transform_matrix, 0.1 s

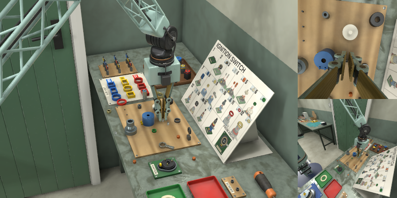R 740 531 27, 1 0 -100, 100 -4 1, 7. Base. Camera 348 -676 938, 23 80 -55, 96 -28 -2
matrix: 0.044 0.999 0.006 0.740 0.999 -0.044 -0.001 0.531 -0.001 0.006 -1.000 0.027; gripper: 0.007
base: 0.000 0.000 0.000

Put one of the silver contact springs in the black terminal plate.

matrix: 0.044 0.999 0.006 0.740 0.999 -0.044 -0.001 0.531 0.000 0.006 -1.000 0.031; gripper: 0.004
